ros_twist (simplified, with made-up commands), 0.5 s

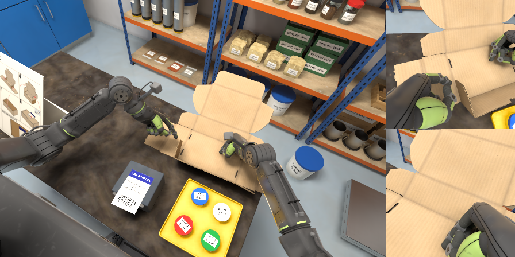R 533 -145 11, -15 41 -90, 98 16 -9, 0, tips 21 44 80, 19 40 120, 6 44 74, -10 40 66, -22 39 60. L 422 36 86, -46 -63 -63, -82 2 57, 0, tips 32 -78 94, 29 -110 121, 5 -40 64, -10 -37 59, -22 -37 54. Base. Camera 100 -181 702, 55 21 -81, 45 -89 7

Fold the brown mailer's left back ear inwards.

right_twist: {linear: {x: 0.000, y: 0.001, z: 0.000}, angular: {x: 0.00, y: 0.00, z: 0.00}}
right_gripper: {position: 0.000}
right_thumb: {thumb_x: 0.000, thumb_y: 0.000, thumb_z: 0.000}
right_index: {index_x: 0.000, index_y: -0.002, index_z: -0.001}
right_middle: {middle_x: 0.000, middle_y: 0.000, middle_z: 0.000}
right_ring: {ring_x: 0.000, ring_y: 0.000, ring_z: 0.000}
right_little: {little_x: 0.000, little_y: 0.000, little_z: 0.000}
left_twist: {linear: {x: 0.020, y: 0.022, z: 0.007}, angular: {x: 0.00, y: 0.00, z: 0.00}}
left_gripper: {position: 0.000}
left_thumb: {thumb_x: 0.000, thumb_y: 0.000, thumb_z: 0.000}
left_index: {index_x: 0.000, index_y: 0.000, index_z: 0.000}
left_middle: {middle_x: 0.000, middle_y: 0.000, middle_z: 0.000}
left_ring: {ring_x: 0.000, ring_y: 0.000, ring_z: 0.000}
left_little: {little_x: 0.000, little_y: 0.000, little_z: 0.000}
cmd_vel: {linear: {x: 0.000, y: 0.000}, angular: {z: 0.000}}
